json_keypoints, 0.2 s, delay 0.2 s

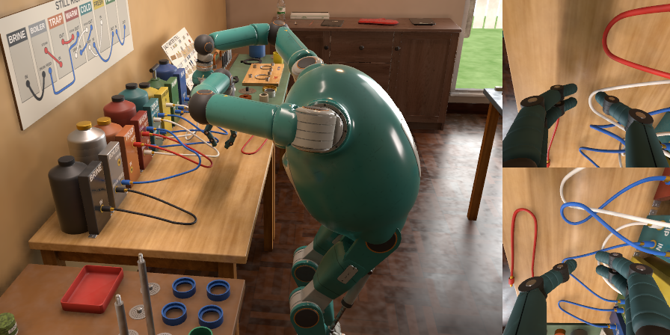R 462 -375 162, 5 -4 -100, 99 12 5, 27, tips 0 -23 145, 12 21 146, -12 22 146. L 383 -214 88, 6 -4 -100, 100 7 6, 26, tips 0 22 146, 12 -21 147, -12 -21 147. Base. Camera 120 1406 821, 9 -89 -45, -100 -9 -2
{"right": {"points": [455.5, -371.0, 281.9, 438.6, -378.2, 161.0, 485.2, -372.3, 163.3], "thumb": [0.0, -22.6, 145.4], "index": [11.5, 21.4, 146.2], "middle": [-11.5, 21.8, 146.2]}, "left": {"points": [375.1, -208.9, 207.7, 405.7, -212.6, 89.4, 359.6, -215.8, 86.6], "thumb": [0.0, 22.3, 145.7], "index": [11.5, -21.1, 146.7], "middle": [-11.5, -21.2, 146.5]}, "base": [0.0, 0.0, 0.000]}

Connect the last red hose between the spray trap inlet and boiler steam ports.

{"right": {"points": [455.5, -372.0, 281.5, 438.6, -379.0, 160.6, 485.1, -373.2, 162.9], "thumb": [0.0, -23.2, 145.0], "index": [11.5, 21.2, 146.2], "middle": [-11.5, 21.7, 146.2]}, "left": {"points": [375.1, -209.8, 207.5, 405.7, -213.3, 89.2, 359.6, -216.5, 86.5], "thumb": [0.0, 22.3, 145.8], "index": [11.5, -21.9, 146.4], "middle": [-11.5, -21.8, 146.2]}, "base": [-8.6, -52.2, -0.020]}
